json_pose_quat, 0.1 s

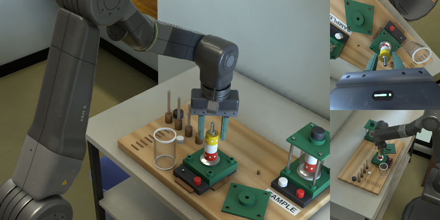R 548 -7 152, 0 0 -100, -71 71 0, 42. Base. Camera -182 -663 946, 53 60 -59, 75 -66 0
{"arm": {"position": [0.548, -0.007, 0.152], "rotation": [0.001, -0.383, 0.924, 0.000], "gripper": 0.042}, "base": [0.000, 0.000, 0.000]}

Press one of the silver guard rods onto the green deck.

{"arm": {"position": [0.548, -0.007, 0.156], "rotation": [0.002, -0.383, 0.924, 0.000]}}
